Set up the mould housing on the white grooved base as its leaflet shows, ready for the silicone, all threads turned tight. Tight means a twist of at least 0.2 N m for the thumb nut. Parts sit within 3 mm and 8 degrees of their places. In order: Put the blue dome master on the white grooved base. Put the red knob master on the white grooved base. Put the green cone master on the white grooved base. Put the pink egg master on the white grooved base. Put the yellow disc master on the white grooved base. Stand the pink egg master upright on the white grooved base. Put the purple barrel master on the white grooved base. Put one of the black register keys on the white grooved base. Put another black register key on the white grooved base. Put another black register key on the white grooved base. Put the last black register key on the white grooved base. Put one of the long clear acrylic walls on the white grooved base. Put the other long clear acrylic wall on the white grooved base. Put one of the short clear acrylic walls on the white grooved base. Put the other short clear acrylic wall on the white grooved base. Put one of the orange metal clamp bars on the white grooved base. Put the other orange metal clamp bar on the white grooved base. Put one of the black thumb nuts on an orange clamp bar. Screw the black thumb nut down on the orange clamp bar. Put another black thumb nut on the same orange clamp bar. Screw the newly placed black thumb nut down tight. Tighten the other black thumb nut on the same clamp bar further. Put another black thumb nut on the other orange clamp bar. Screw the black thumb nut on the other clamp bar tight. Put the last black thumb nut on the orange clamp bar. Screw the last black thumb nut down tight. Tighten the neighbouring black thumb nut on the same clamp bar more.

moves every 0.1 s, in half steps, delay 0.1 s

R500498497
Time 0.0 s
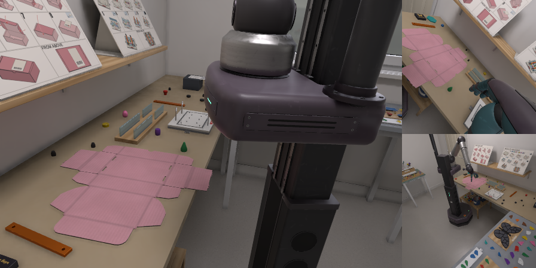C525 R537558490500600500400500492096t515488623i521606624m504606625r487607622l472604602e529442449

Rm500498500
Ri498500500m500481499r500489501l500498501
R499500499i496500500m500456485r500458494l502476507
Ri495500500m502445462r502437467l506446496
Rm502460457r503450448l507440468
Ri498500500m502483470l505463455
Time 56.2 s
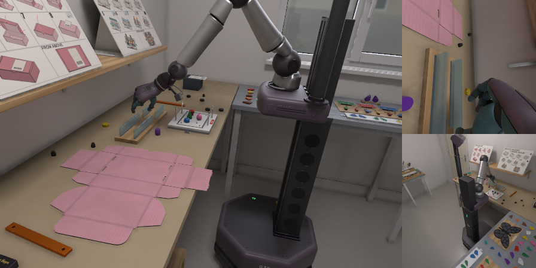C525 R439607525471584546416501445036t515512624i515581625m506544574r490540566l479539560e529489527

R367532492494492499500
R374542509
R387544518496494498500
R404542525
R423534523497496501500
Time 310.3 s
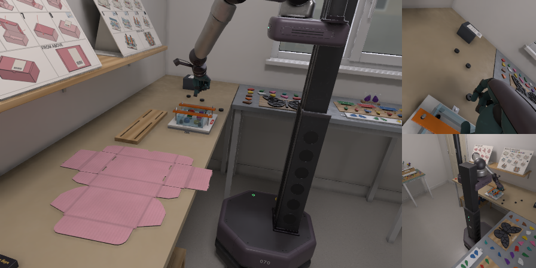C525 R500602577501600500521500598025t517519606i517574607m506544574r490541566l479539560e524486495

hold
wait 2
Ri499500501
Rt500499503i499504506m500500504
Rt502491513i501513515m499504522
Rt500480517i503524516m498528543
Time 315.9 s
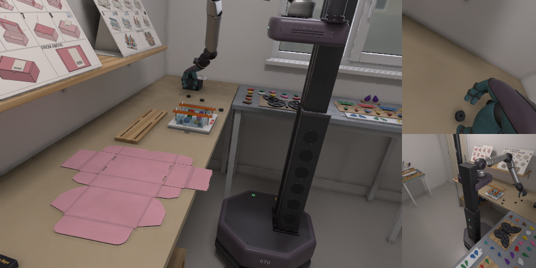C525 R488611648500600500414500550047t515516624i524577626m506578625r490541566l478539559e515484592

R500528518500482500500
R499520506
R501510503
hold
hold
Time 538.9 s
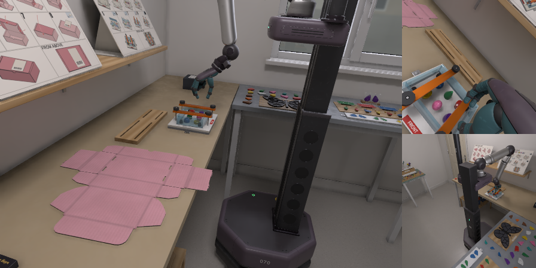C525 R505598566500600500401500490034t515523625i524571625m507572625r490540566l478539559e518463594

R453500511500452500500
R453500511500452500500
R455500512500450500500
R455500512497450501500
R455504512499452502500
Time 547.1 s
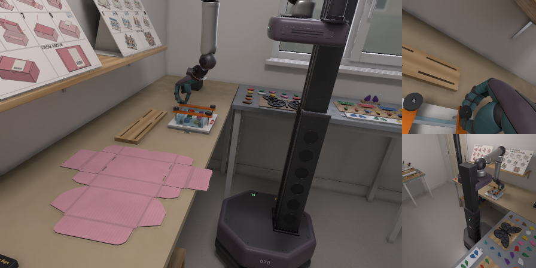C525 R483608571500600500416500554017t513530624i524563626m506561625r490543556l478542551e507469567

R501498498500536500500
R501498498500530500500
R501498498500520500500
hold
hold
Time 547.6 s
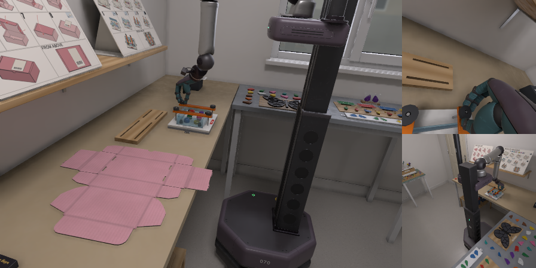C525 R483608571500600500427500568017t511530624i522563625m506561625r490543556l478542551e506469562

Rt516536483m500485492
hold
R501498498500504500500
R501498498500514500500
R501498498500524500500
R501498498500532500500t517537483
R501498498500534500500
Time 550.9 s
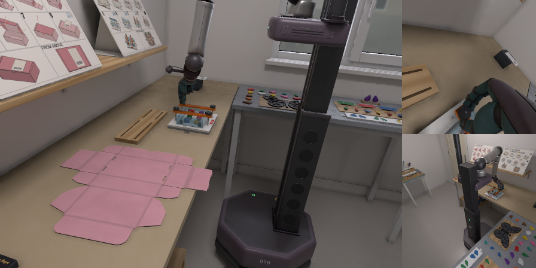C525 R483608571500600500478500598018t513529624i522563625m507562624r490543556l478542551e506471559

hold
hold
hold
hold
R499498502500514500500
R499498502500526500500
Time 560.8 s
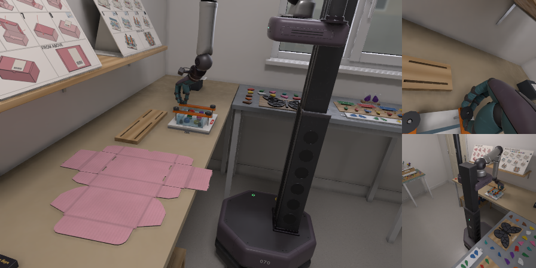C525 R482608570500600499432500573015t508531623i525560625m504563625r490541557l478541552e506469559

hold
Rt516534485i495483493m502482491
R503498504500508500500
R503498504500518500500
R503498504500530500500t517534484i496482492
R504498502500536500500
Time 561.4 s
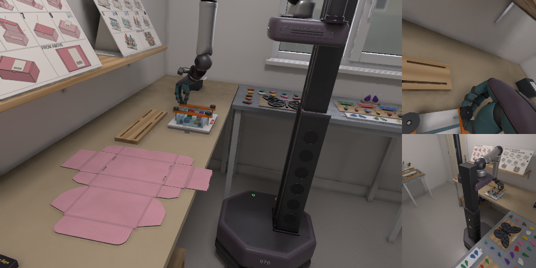C525 R482608570500600499435500576015t508531623i525560625m503562625r490543556l478542551e506469559

R504498502501532498500
Rt519534484i495482492m502482491
hold
Rt521534484i494481492
hold
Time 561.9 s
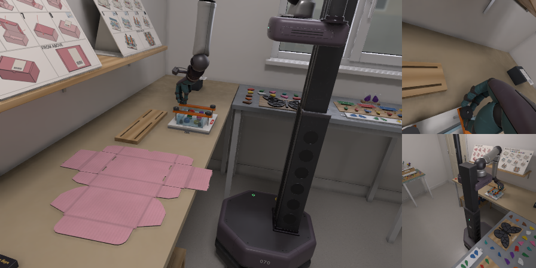C525 R482608571500600500448500586015t507532623i526560624m505563625r490543556l478542551e505469556

Rt522534484m500480490
R501498498499504502500t521535483m499483491
R501498498499514502500
R501498498500526500500
R501498498500534500500
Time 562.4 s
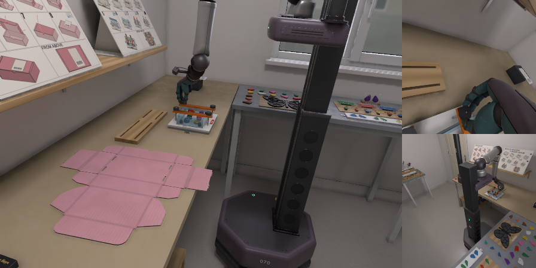C525 R483608571500600500450500587016t509531623i523562626m505561624r490543556l478542551e506469556

R499498497498536499500m501485493
R494496494497526501500i498477490m501492496
Rt518534483i498476490m501495498
R490496493499506502500
hold
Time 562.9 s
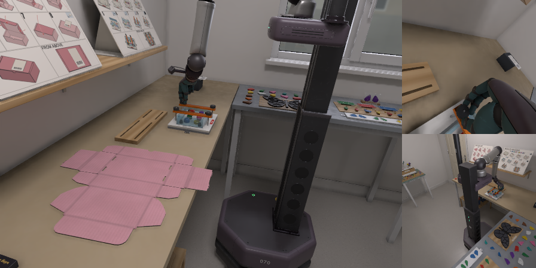C525 R484608572501600500468501595012t512532623i521564626m506554622r490543556l478542551e506470557

hold
hold
R485496494t509517494i501487496m500499500
Rt500499500i501500500m500501500
Rt500498500i499502500m500503500
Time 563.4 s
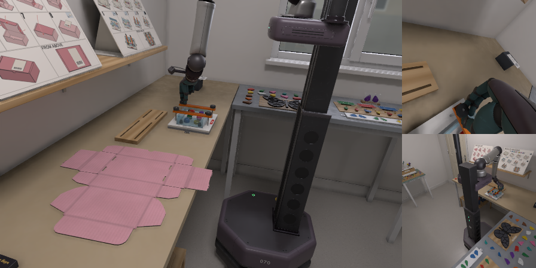C525 R484608572501600500469500595011t512532623i520565626m506552621r490543556l478542551e505470556

Rt501496500i499503500m500505500
Rt503490500i500509499m501515502r500499502l500499501
Rt504476501i502523499m501527504r500497503l501498505
Rt502468501i503532499m501547503r500499505l500499503
Rt501468500i502526500m501548500r500499503l501498505
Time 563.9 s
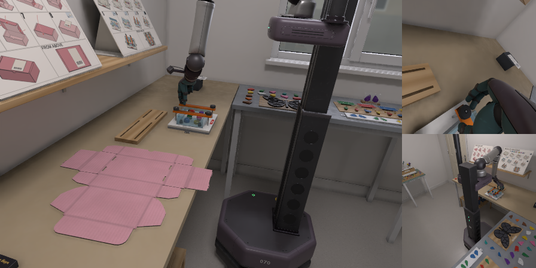C525 R482608571500600500469500595048t515515624i521583626m506573624r490541558l478541554e505470556

Rt500480499i502513500m500528500r500500502l501499504
Rt500490498i501506499m500508500r500500502
Ri501503499m500497501r500500502l500500502
Rr500500502l500500502
Rr500500502
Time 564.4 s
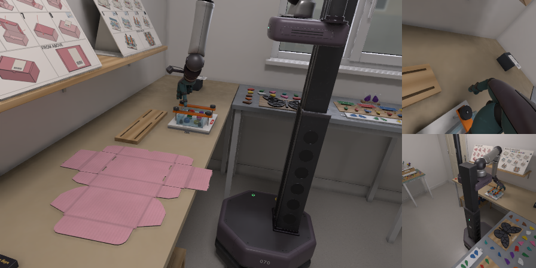C525 R482608571500600500469500595096t515488623i523604625m507607625r490541563l478539559e505470556

Rr500500502
Rr500500502
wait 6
R502498501
R502488501
R502474501500498500500
R506458501500492500500
R513446500500482500500
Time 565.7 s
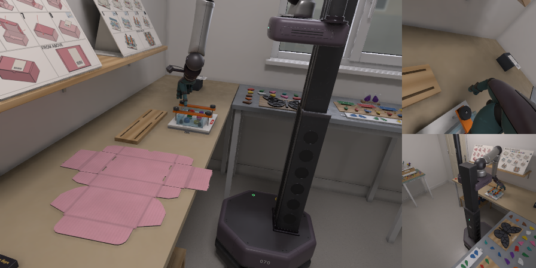C525 R482606571500600500468500595096t515488623i523604625m507606625r490541566l479539560e506467556

R527442496500470500500
R540440492500462500500
R553442490500456500500
R561444487500454500500
R566450487500454500500
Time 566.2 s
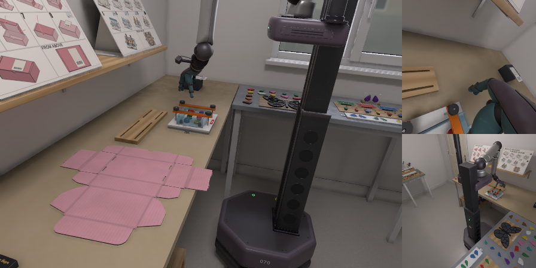C525 R488595569500600500450500587096t515488623i523604625m507606625r490541566l479539560e508456556

R563454488500458500500
R558460490499462502500
R551466489499466502500
R543472491497472501500
R533478493498480499500
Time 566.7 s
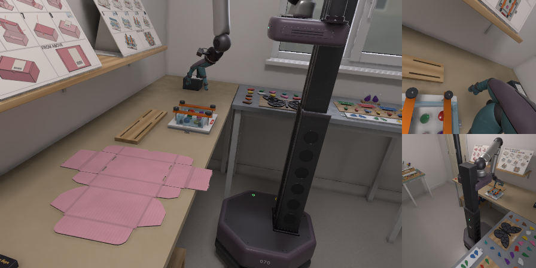C525 R501585567500600500425500566096t515488623i523604625m507606625r490541566l479539560e511447560

R522484496500488500500
R514492499500494500500e502496510
hold
hold
hold
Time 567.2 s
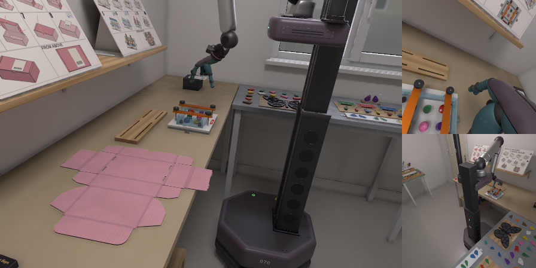C525 R504583566500600500420500560096t515488623i523604625m507606625r490541566l479539560e512446561

hold
hold
hold
hold
hold
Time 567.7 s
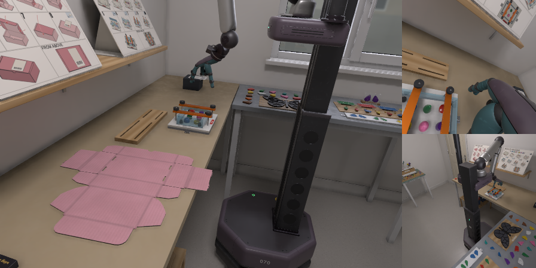C525 R504583566500600500420500560096t515488623i523604625m507606625r490541566l479539560e512446561

hold
hold
hold
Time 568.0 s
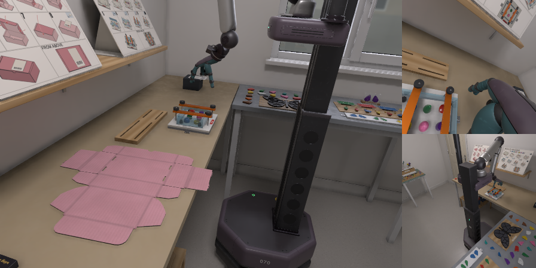C525 R504583566500600500420500560096t515488623i523604625m507606625r490541566l479539560e512446561

hold
hold
hold
hold
hold
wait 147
done
